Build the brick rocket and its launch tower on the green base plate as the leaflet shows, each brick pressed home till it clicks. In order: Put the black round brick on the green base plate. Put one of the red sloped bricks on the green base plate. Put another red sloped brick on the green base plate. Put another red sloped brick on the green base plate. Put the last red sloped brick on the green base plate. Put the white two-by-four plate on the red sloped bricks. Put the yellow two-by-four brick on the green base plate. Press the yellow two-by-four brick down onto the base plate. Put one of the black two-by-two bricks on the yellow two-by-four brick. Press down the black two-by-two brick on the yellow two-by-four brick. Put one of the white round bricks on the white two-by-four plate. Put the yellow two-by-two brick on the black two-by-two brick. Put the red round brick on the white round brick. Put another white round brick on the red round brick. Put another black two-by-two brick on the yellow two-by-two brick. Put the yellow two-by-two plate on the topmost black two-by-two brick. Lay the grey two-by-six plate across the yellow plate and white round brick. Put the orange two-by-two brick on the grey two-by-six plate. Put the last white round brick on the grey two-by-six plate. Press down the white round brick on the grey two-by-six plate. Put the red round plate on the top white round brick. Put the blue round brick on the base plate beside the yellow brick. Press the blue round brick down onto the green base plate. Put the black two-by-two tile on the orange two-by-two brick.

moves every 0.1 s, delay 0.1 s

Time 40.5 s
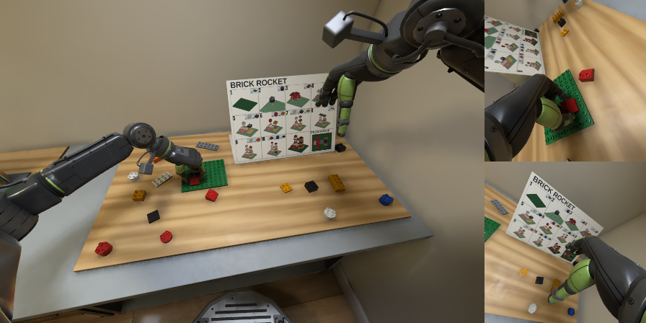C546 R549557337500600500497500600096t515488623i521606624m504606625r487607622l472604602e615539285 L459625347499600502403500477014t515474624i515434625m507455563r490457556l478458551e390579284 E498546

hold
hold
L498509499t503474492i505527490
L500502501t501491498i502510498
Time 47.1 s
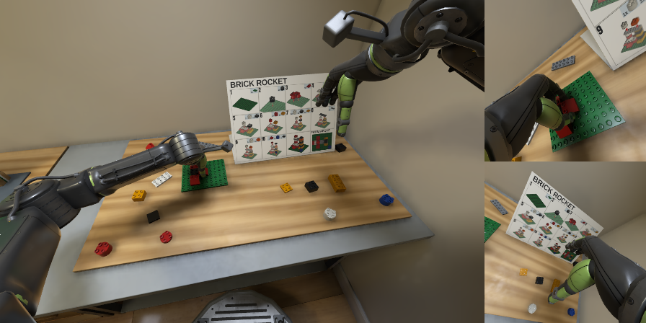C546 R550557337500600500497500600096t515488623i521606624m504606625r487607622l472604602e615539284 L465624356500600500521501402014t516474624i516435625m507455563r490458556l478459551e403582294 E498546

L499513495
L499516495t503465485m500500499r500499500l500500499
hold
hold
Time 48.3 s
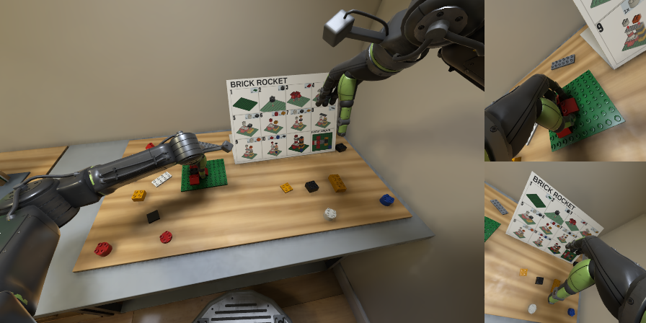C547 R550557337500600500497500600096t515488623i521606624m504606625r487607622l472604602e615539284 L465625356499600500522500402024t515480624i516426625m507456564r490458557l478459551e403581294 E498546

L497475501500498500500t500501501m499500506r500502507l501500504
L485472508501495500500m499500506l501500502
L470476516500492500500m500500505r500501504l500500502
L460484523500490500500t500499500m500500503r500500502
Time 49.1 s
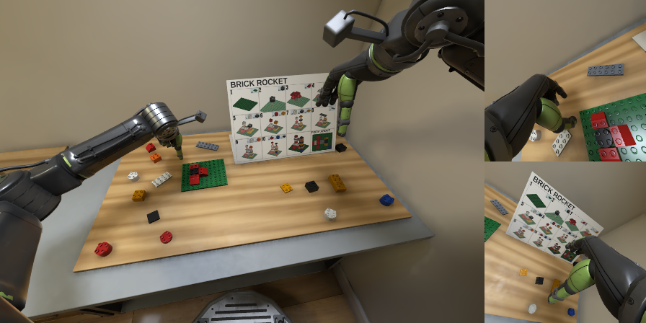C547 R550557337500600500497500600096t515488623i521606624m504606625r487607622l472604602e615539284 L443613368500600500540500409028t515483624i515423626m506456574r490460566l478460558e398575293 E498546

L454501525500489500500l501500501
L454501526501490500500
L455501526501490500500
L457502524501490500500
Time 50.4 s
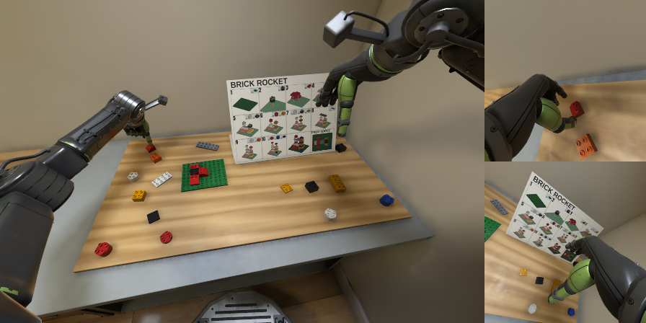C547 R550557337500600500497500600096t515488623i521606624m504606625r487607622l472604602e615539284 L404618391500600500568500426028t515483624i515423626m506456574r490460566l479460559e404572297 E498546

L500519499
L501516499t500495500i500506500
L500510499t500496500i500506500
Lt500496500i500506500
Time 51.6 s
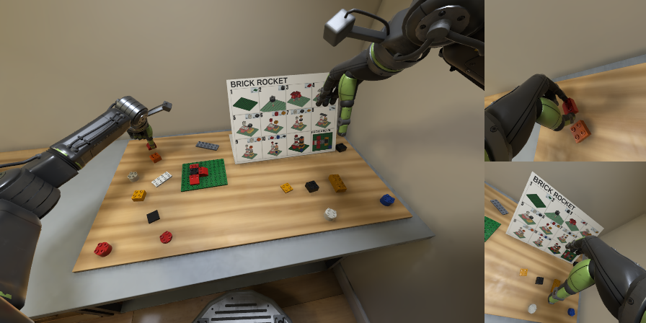C547 R550557337500600500497500600096t515488623i521606624m504606625r487607622l472604602e615539284 L409619386499600500560501420014t515475624i515435625m506456571r490460563l478460557e397573292 E498546

L540495464499512499500m500500497r500500497l501499498e487500488
L540496464499513500500m500500497l500500498
L540497463499513500500m500500497r500499497l500500498
L539500464499513499500
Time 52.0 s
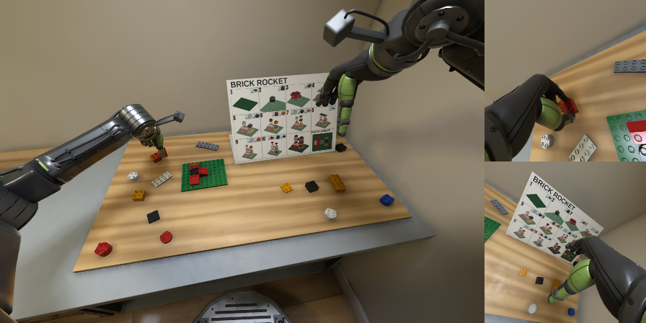C546 R550557337500600500497500600096t515488623i521606624m504606625r487607622l472604602e615539284 L428615369499600501542501409014t516475624i515435625m507456567r490460560l479459554e391574286 E498546

L538504466500512499500m500500497r500499498l500499498
L533509470500511500500
L522514480499509500500
L511515490499506499500t503464485m500499499r500499499
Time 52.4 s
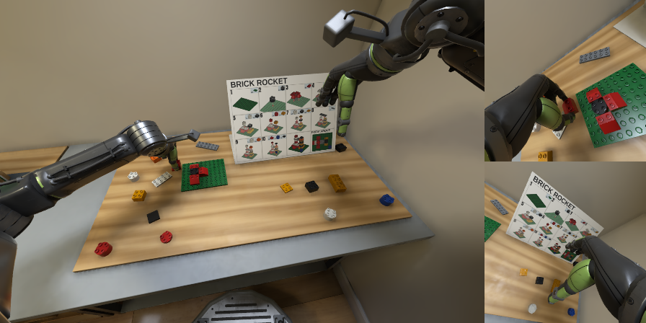C546 R550557337500600500497500600096t515488623i521606624m504606625r487607622l472604602e615539284 L444617355499600501526501403014t516475624i515435625m507456564r490459557l478459552e390577284 E498546

L504510496499503499500
hold
Lr499499499l500500499
hold
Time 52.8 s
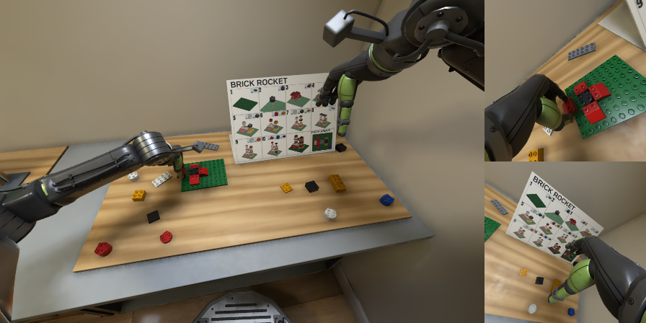C546 R550557337500600500497500600096t515488623i521606624m504606625r487607622l472604602e615539284 L447621353500600500520500402015t515474624i515435625m507455563r490458556l478458551e390579283 E498546

L501499499
L505501501501501500500
L508504502501502500500
L506504501
L502502500
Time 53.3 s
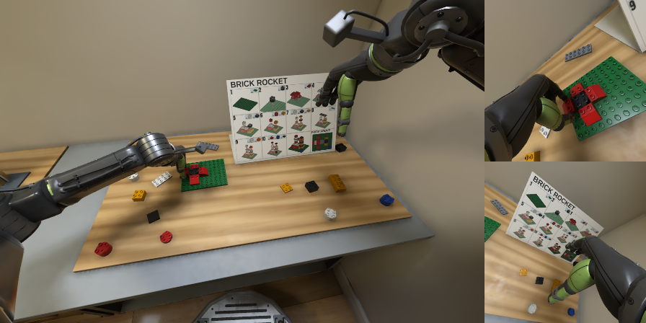C546 R550557337500600500497500600096t515488623i521606624m504606625r487607622l472604602e615539284 L450623353500600501518501402015t515474624i515435625m507455563r490457556l478458551e391580284 E498546

hold
L500500499
L500501499e499498500
L501501500e500498501
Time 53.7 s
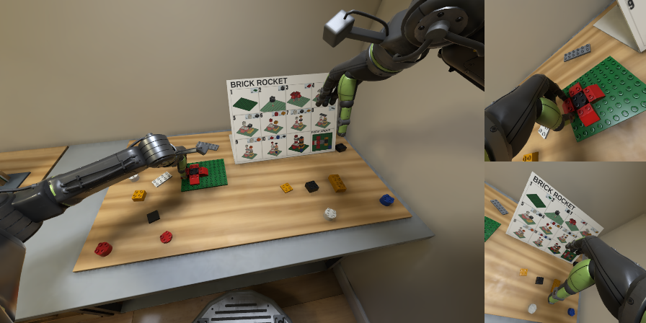C546 R550557337500600500497500600096t515488623i521606624m504606625r487607622l472604602e615539284 L450624353500600501518501402015t515474624i515435625m507455563r490457556l478458551e391580284 E498546

L501501500e500499501
hold
hold
hold
L500504498
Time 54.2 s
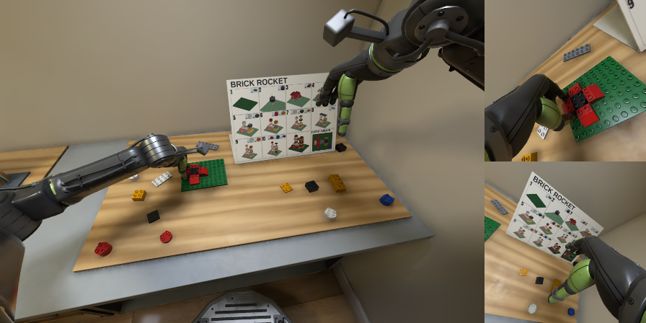C546 R550557337500600500497500600096t515488623i521606624m504606625r487607622l472604602e615539284 L450624354500600501518501402014t515474624i515435625m507455563r490457556l478458551e391579285 E498546

L500507497
L499510496
L499513495
L499514495
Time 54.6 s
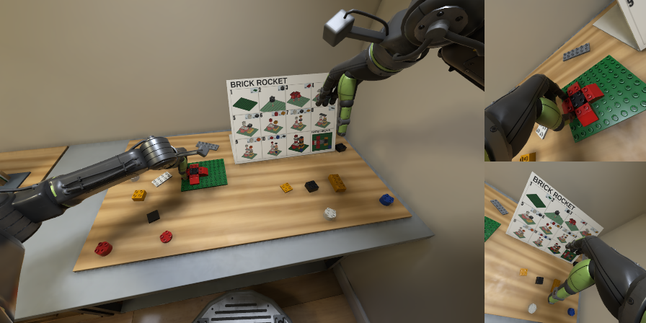C546 R550557337500600500497500600096t515488623i521606624m504606625r487607622l472604602e615539284 L450625354500600502518502402014t515474624i515434625m507455563r490457556l478458551e391580284 E498546

L498516494
hold
L498516495
Lt504467487r500499500
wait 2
Ri499500500m500493500r500499500
Ri497500500m500467494r500480501l501492504
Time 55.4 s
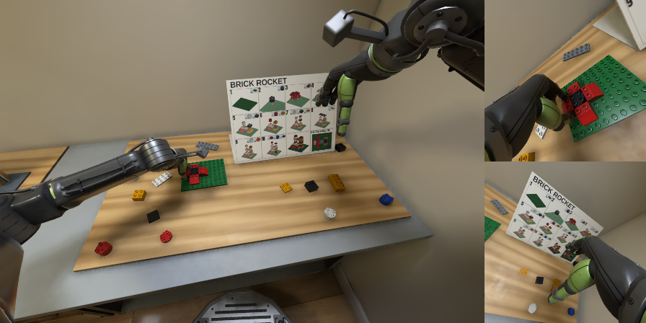C546 R550557337500600500497500600096t515488623i521606624m504606625r487607622l472604602e615539285 L450625354500600503518503402013t515472623i515433625m507455563r490457556l478458551e390581284 E498546

Ri495500500m501444473r501448487l503463506
Ri495500500m502449457r502437457l507439486
Rm501472460r502458447l506446460
Rr502485460l505473455
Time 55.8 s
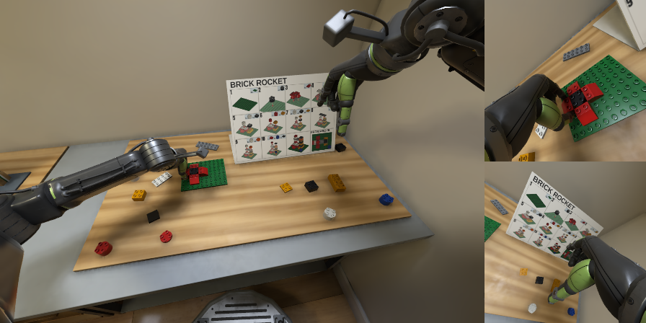C546 R550557337500600500497500600075t515488623i517605624m505552600r488555607l474566608e615539285 L450625354500600503518503402013t515472623i515433625m507455563r490457556l478458551e390581284 E498546

Rm501497492r501499487l501496473
Rm501499495r500500498l500500491
Rt500503501i500497501r500500498 Lt504469488i507535485
Rr500500498l500500498 L499511497t502484496i503518495
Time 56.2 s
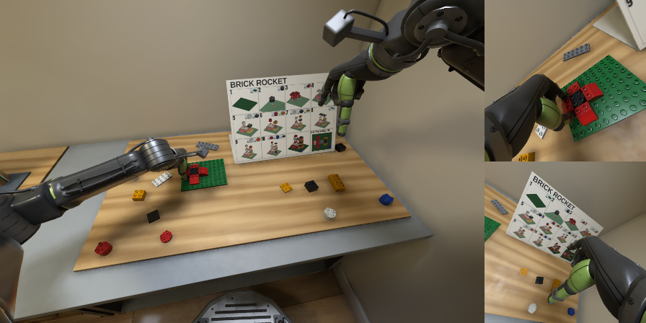C546 R550557337500600500497500600071t515488623i515605624m506543578r490540570l479539564e615539285 L450625354500600503518503402013t515472623i515433625m507455563r490457556l478458551e390581284 E498546

Rr500500498 L500504500t500501500i500500501
Rr500500498l500500498 L500500501t500502500i500498500
Rl500500498 L500499500t500503500i500496500
L500498500t500508500i500490499m500501503r500502502l500501502
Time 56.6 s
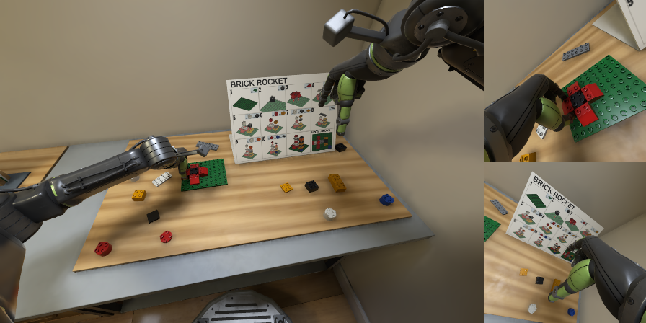C546 R550557337500600500497500600067t515490624i515603625m507543575r490540568l479539562e615539284 L450625354500600501518501402016t515475624i515432626m507455563r490457556l478458551e391580285 E498546

Rt500501500i500499500 Lt500509500i500490499m500501506r500503504l500501503
R504505499t500506501i500492501 L500491499t500507501i500495500r500502507l501502506
R510516501t500506500 L500481498t500502500m500500506l501500504
R517529503500499500500t500505500i500494500 L496477489m500500506r500500503l501500502
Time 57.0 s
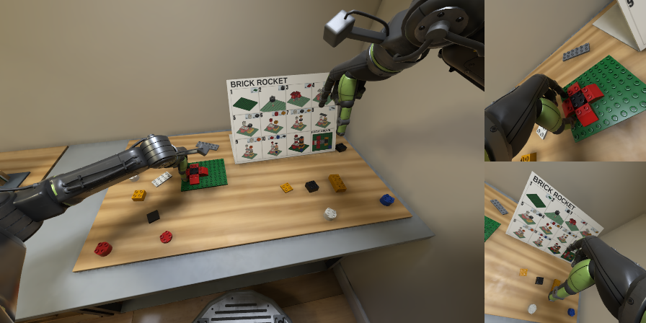C546 R550558337500600500496500600064t515493624i515600625m507543575r490540566l478539560e616540283 L450623354500600501518501402030t515484624i515422625m507456568r490460560l478460554e392580285 E498546

R523538505t500504500i500496500 L490479473i500501500r500500502l500500502
R525542505500499500500t500501500i500499500 L486484462t500499500r500500502
R526544505t500508501i500493501m500500498r500501499l500500499 L483488456r500500502e475489472
R526545506501499500500t500501500i500499500m500500499r500501500l501500500 L483492456r500500502l500500502e476488470
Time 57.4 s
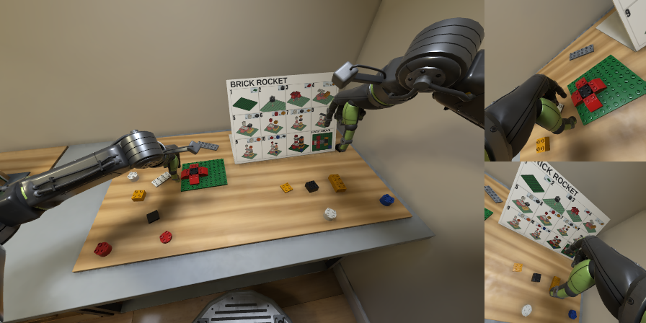C546 R559574339500600499495501600054t515499625i515593625m507543575r490540566l478539560e623549276 L446615344500600501518501402029t515483624i515423625m507456573r490459564l478460557e385576279 E498546

R526545506501499501500t500506500i500494500m500500499r500500499l501500499 L484493459
R527545506500499501500t500510500i500489500m500500497r500500497l501500498 L488495467l501500501
R527545507500499500500t500499500i500503500m500500501r500500501l500501500 L491497476l501501501
R525544506l500500501 L495498486
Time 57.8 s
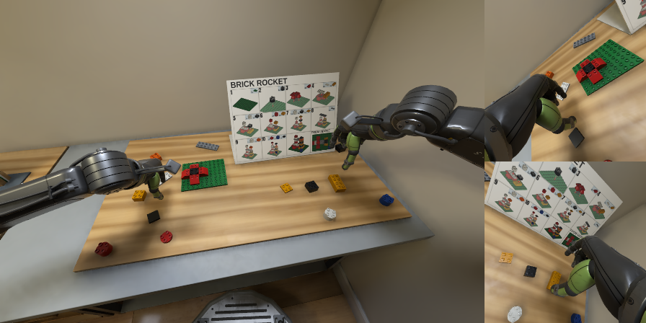C546 R572595342500600500494500600044t515505625i515586626m507543573r490540565l479539559e629556265 L440612327500600502518502402028t515483624i515423625m507456574r490459566l478460559e376572267 E498546

R523543506501499500500r500500502 L498499494
R518535505
R512526502
R505514501 L499499500
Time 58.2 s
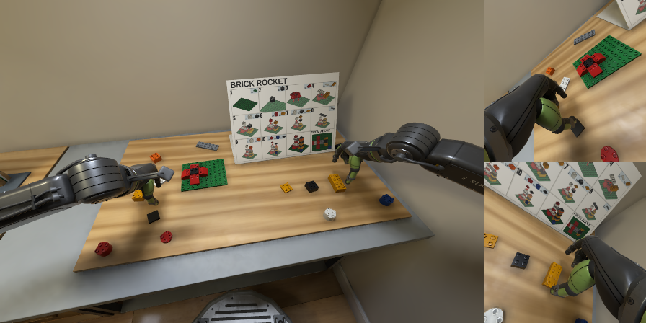C546 R582614345500600500492500600051t515501625i515592626m507543574r490540566l479539560e631560260 L439612323500600501518501402028t515483624i515423625m507456574r490460566l479461560e374571264 E498546

R501505500
hold
hold
hold
hold
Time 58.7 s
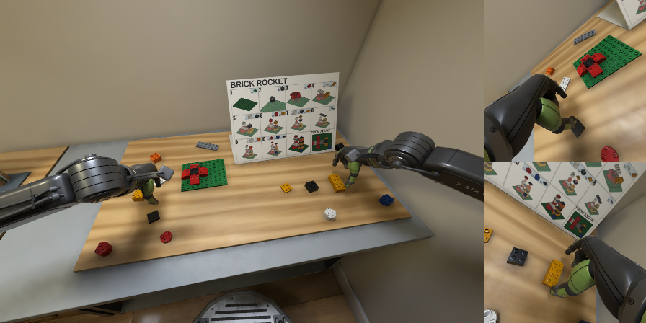C546 R583618345500600500492500600051t515501625i515592626m507543574r490540566l479539560e631561259 L438612323500600501518501402028t515483624i515423625m507456574r490460566l479461560e374571264 E498546

R499498499
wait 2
R500500499
R502508498499499500500
R504517497499498500500t500503500i500497500
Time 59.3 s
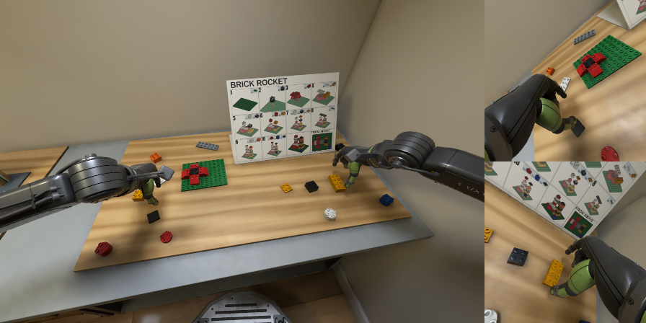C546 R583618345500600500492500600051t516501625i515592626m507543574r490540566l479539560e631561259 L439612323500600501518501402028t515483624i515423625m507456574r490460566l479461560e374571264 E498546

R503521498
R501519499i500497500
R499511499t500503500i500497500
Ri500497500
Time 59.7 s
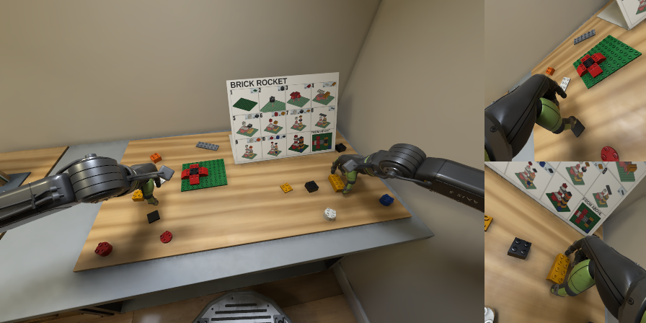C546 R584626344500600499490501600048t516504625i515590626m507543574r490540566l479539560e631563259 L439612323500600501518501402028t515483624i515423625m507456574r490460566l479461560e374571264 E498546

Rt500503500i500497500
R500498499i500497500
R498490499t500503500i500497500
R494481500500499500500i500497500
R480478502i500497500
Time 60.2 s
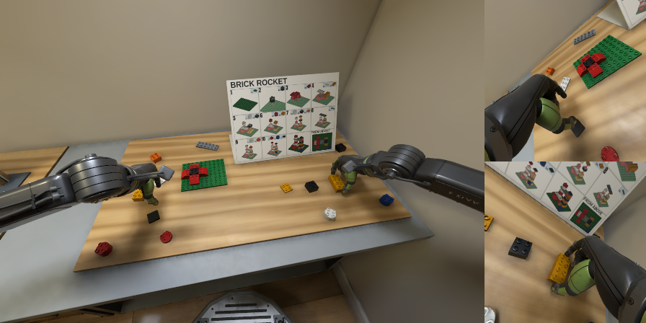C546 R584626344500600499490501600042t516507625i515585626m507543574r490540566l479539560e631563259 L439612323500600501518501402028t515483624i515423625m507456574r490460566l479461560e374571264 E498546

R465480504500499500500t500502500i500496500e492497523
R456486505500499500500t500502500i500496500
R451491505500499500500t500503500i500496500
R449494505500499500500t500503500i500495500
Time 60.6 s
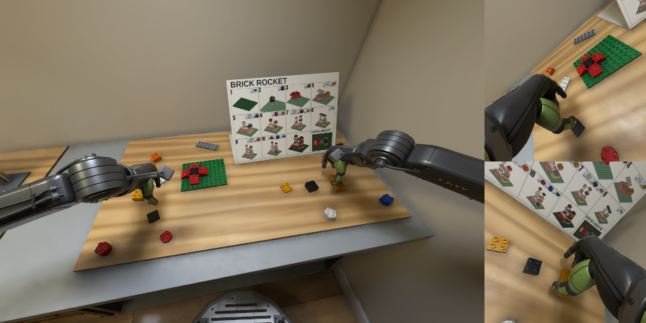C546 R573618346500600500489500599038t516509625i515581626m507543574r490540566l479539560e628562267 L438612323500600501518501402028t515483624i515423625m507456574r490460566l479461560e374571264 E498546

R450495506500498500500t500503500i500495500
R451496506t500503500i500494500
R450497505500499500500t500504500i500494500
R450496505501499499500t500504500i500494500
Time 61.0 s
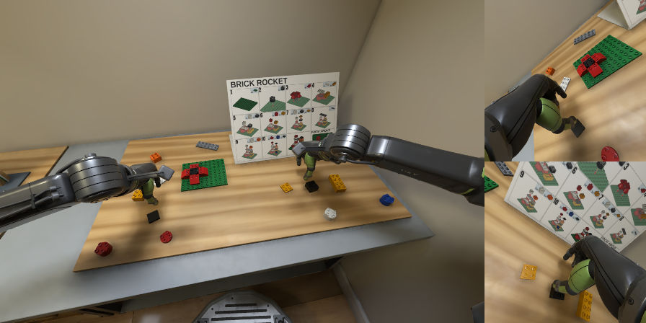C546 R548616349500600499487501599031t515513625i515575626m507543574r490540566l479539560e618564284 L439612323500600501518501402028t515483624i515423625m507456574r490460566l479461560e375571264 E498546

R450496505t500505500i500494500
R450496505500499500500t500505500i500494500
R451496506500498500500t500505500i500493500
R450496506t500506500i500493500
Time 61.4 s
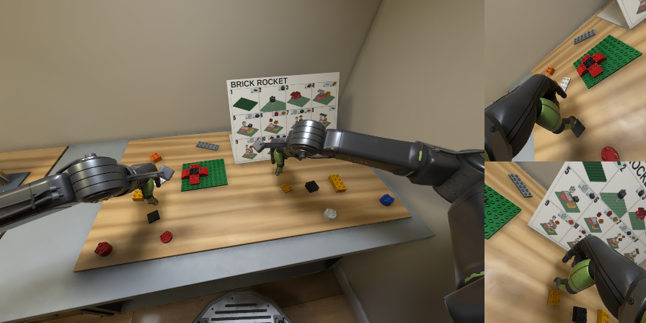C546 R526614351500600499485501599022t516518625i516567626m507543574r490540566l479539560e602566299 L439612323500600501518501402028t515483624i515423625m507456574r490460566l479461560e375571264 E498546

R451497505500499500500t499506500i500493500
R450496505500498501500t499506500i500493500
R452496505t500506500i501493500
R451497505501499500500t500507499i501493499
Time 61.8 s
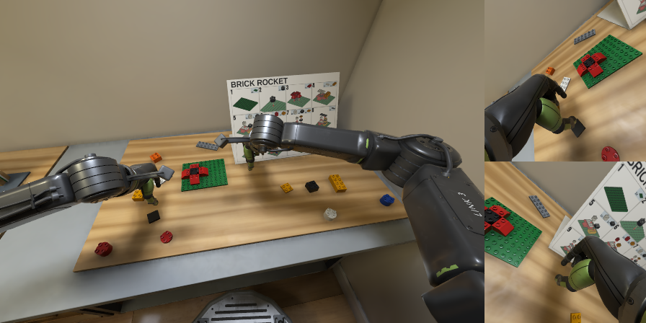C546 R504613354500600499483501598011t515525625i516559626m507543574r490540566l479539560e583566309 L439612323500600501518501402028t515483624i515423625m507456574r490460566l479461560e375571264 E498546

R451499506501499500500t500507499i501494499
R454503506t500506499
R461508504501499501500t500504500i500498500
R475513502t500504500
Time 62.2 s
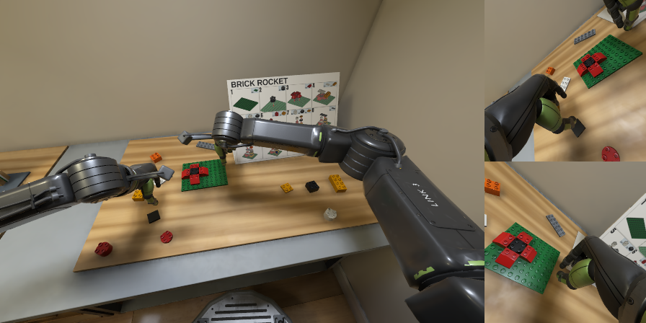C546 R482614357501600499481501598000t515533624i517552625m507543574r490540566l479539560e562565314 L439612323500600501518501402028t515483624i515423625m507456574r490460566l479461560e375571264 E498546

R489514501t500504500
R498509500t500504500
R501502499500499500500t500504500
Rt500504500
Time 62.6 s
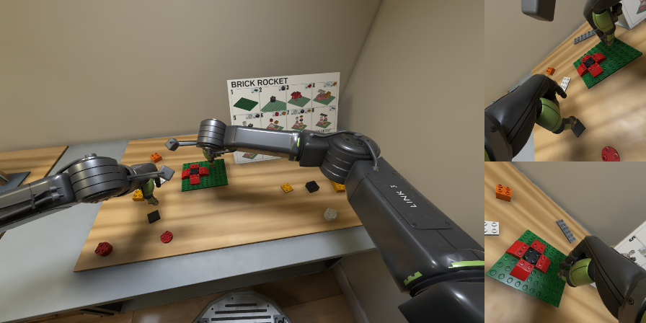C546 R475619358500600500481500598000t515537624i517551626m507543574r490540566l479539560e555568313 L439612323500600501518501402028t515483624i515423625m507456574r490460566l479461560e375571264 E498546

Rt500505500
Rt500502500i500498500
Rt500505498i501494498m500500497r500500498l500501498
R502499499r500500497l500500497
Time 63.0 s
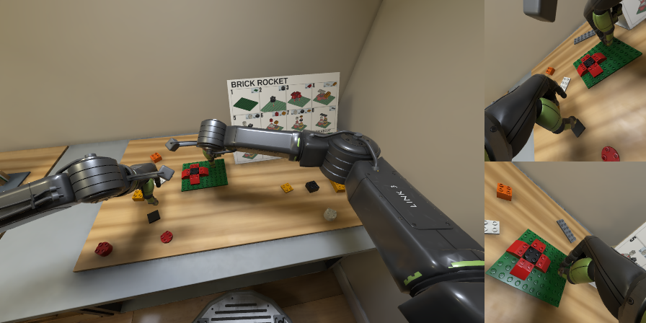C546 R475619358500600499480501598000t515540625i516552626m507543574r490540566l479539560e555568313 L439612323500600501518501402028t515483624i515423625m507456574r490460566l479461560e375571264 E498546

Rm500500497r500500497
Rm500500497r500500497l500500498
Rm500500497r500501498l500501498
R501499499r500501498
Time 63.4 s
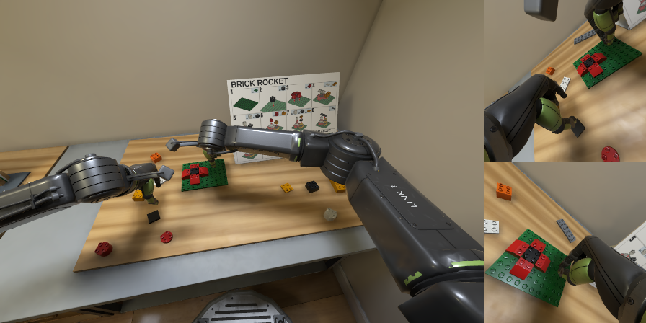C546 R475619358500600499480501598000t515540624i517551625m507543571r490540563l479539557e555568313 L439612323500600501518501402028t515483624i515423625m507456574r490460566l479461560e375571264 E498546

hold
R501493499t500501499i500498499 L503499503500504501500t500501500
R501483499t500492500i499510501m500500502r500500502l501500502 L507498510500510502500
R501470499t500481501i498525502m500500505r500499504l501499503 L509498515500515503500
R501459499t500479501i499522501m500500505r500499505 L510498516500516503500
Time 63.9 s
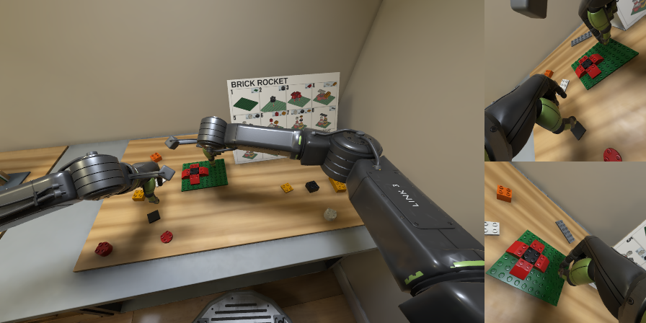C546 R475617358500600499480501598000t515539624i517551625m507543569r490541561l478540555e555566314 L440612324499600501514501401028t515483624i515423625m507456574r490460566l479461560e376571265 E498546

R502454498t500484500i499517499m500500502r500499503l500499502 L509498515500516503500
R502451497m500500501l500500502 L509498516501516503500
R509454494 L510498516501516502500
R520461488t500499500i500501500 L510498516501516502500
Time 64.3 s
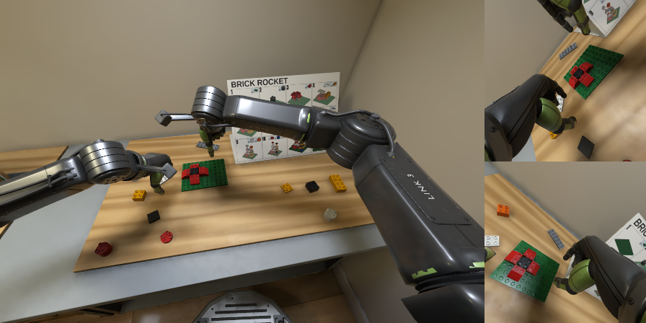C547 R475597358500600500480500598027t515518624i515576626m507543573r490540566l479539559e556556314 L444611333494600501486501401029t515483624i515423625m507456574r490460566l479461560e378571268 E498546

R531478483 L510498515501516503500e504496509
R537500480t500501500i500499500 L510498515501516503500
R538515479 L509498516502516503500
R535520480 L508498516502515503500
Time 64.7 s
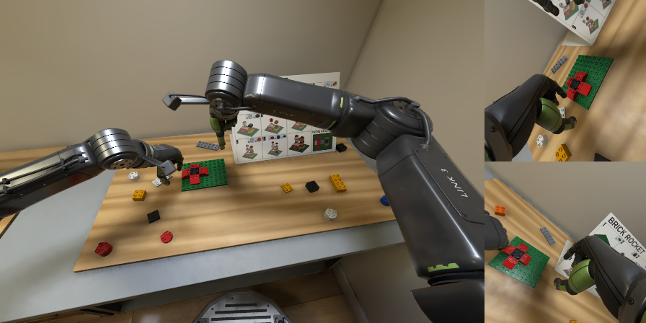C546 R487588351500600500480500598028t515517624i515577626m507543574r490540566l479539560e568551313 L448611340491599504462500407029t515483624i515423625m507456574r490460566l479461560e380570273 E498546

R528518484e529515494 L509498516502515502500
R520513488e520512495 L509498515502516502500
R512508492e513507496 L509498515502516502500
L508498515502516502500
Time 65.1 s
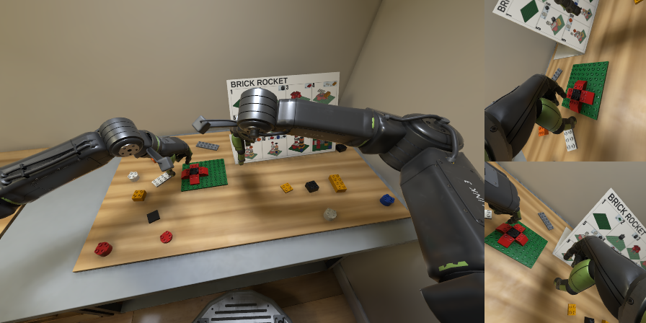C546 R499595344500600500480500598027t515517624i515576626m507543574r490540566l479539560e580557310 L451610348488599509441501419029t515483624i515423625m507456574r490460566l479461560e382570277 E498546

R502499499 L509498515503516502500
L509499515503516502500
L509498515503516502500
L508497515503516502500
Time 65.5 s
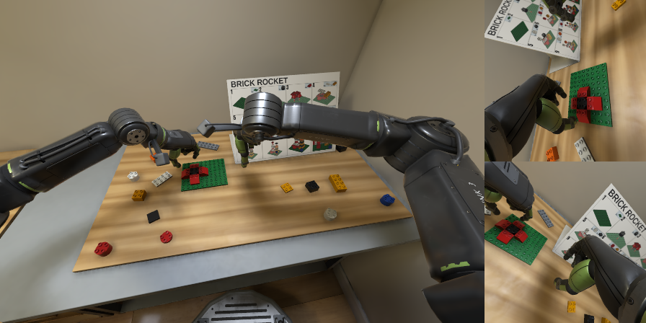C547 R500596343500600499480501598027t515517624i515576626m507543574r490540566l479539560e582557310 L454610354488598515425501434029t515483624i515423625m507456574r490460566l479461560e386571282 E498546

L508498515503515502500
L509498515503515502500
L509498515503516502500
L508498516503516501500
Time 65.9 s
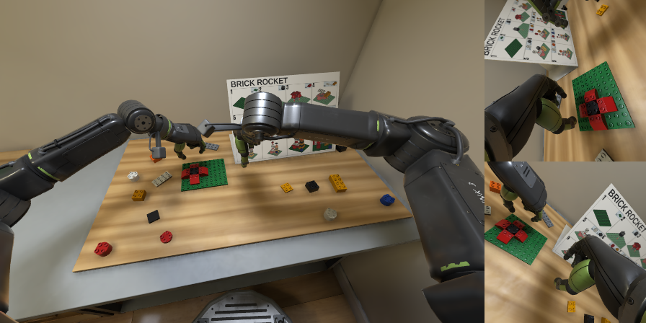C547 R500596343500600499480501598027t515517624i515576626m507543574r490540566l479539560e582557310 L458610362490597522410501456029t515483624i515423625m507456574r490460566l479461560e392571287 E498546

L508499516503516501500
L508499515503516501500
L508498515504516501500
L508499516504516501500
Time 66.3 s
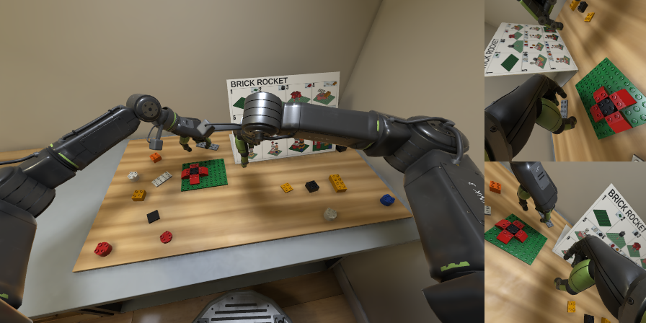C547 R500596343500600499480501598027t515517624i515576626m507543574r490540566l479539560e582557310 L462610370495596527402501479029t515483624i515423625m507456574r490460566l479461560e399572293 E498546

L507500515503516501500
L507500515503516500500
L507501515504516500500
L507504512504515500500
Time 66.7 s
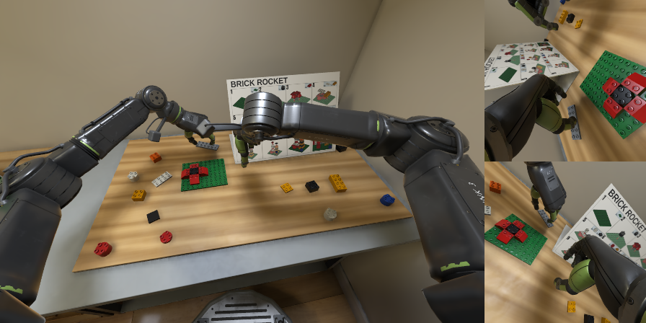C547 R500596343500600499480501598027t515517624i515576626m507543574r490540566l479539560e582557310 L465610377502595532400501504029t515483624i515423625m507456574r490460566l479461560e408572299 E498546

L505505508503511500500
R500499499
hold
hold
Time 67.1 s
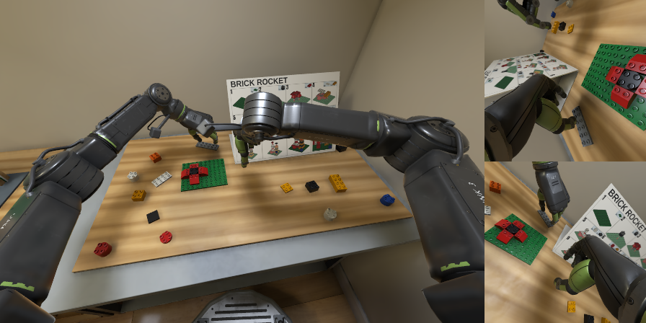C547 R500596343500600499480501598027t515517624i515576626m507543574r490540566l479539560e582557309 L467612381508593535402501520029t515483624i515423625m507456574r490460566l479461560e416572303 E498546

hold
L499491494496500501500t501499500i501501500e502491503
L498483488491500502500e503484505
L497477484488500503500
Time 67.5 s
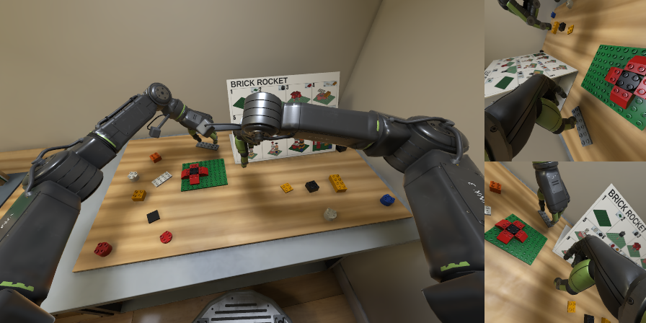C547 R500596343500600499480501598027t515517624i515576626m507543574r490540566l479539560e582557309 L467611380507594533402500520029t515483624i515423625m507456574r490460566l479461560e416571303 E498546

L497476481486500504500
L497475480485500503500
L497477481485500503500
L497484485488500503500
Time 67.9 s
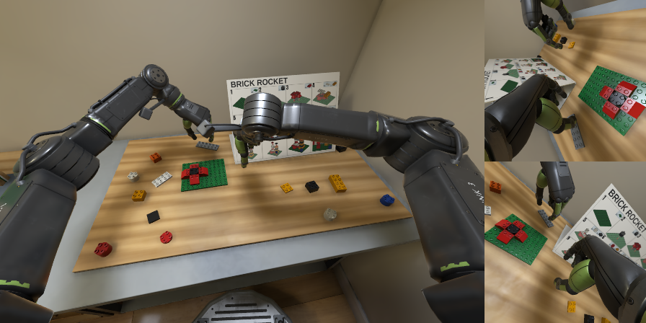C547 R500596343500600499480501598027t515517624i515576626m507543574r490540566l479539560e582557310 L465601372503599513402500520028t515483624i515424625m507456574r490460566l479461560e417564305 E498546

L498492488492500502500
L499496493496500501500
hold
hold
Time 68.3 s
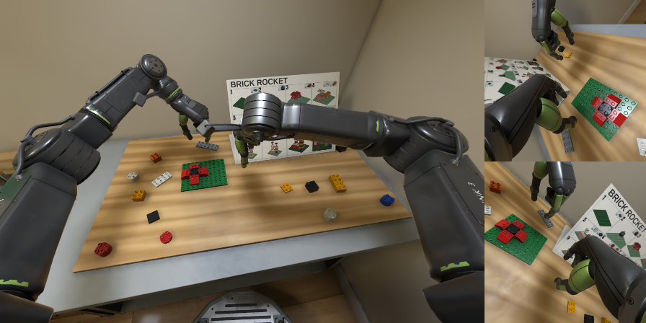C547 R500596343500600499480501598027t515517624i515576626m507543574r490540566l479539560e582557310 L464597367500600501402500520028t515483624i515424625m507456574r490460566l479461560e419561306 E498546

hold
Lt499501501i499498501
Lt499507502i499491502
Lt499517502i499481501
Lt500524499i500476498
Lt501522497i501480496
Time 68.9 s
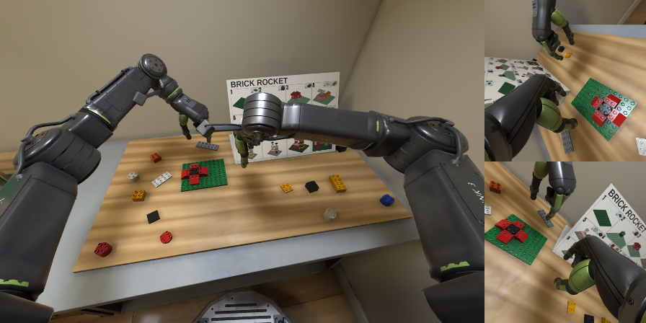C547 R500596343500600499480501598027t515517624i515576626m507543574r490540566l479539560e582557310 L464597367500600500402500520040t514490626i514414627m507456574r490460566l479461560e419561306 E498546

Li501489497
hold
hold
hold
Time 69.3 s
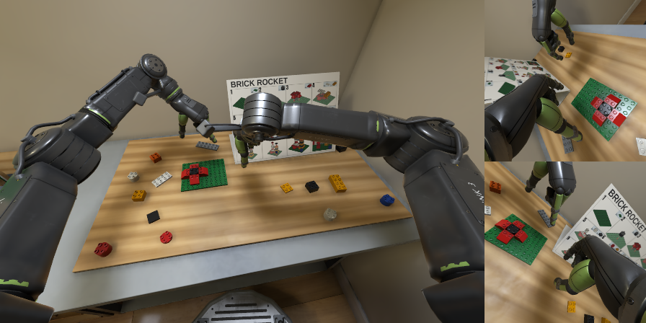C547 R500596343500600499480501598027t515517624i515576626m507543574r490540566l479539560e582557310 L464597367500600500402500520071t515512623i515396624m507456574r490460566l479461560e419561306 E498546

L497502496500492500500t500489501i500507501
L493505494500483500500t500484500i500512501
L490506493500481500500t500486499i500512501
L490506494500481500500t500490494i500507499
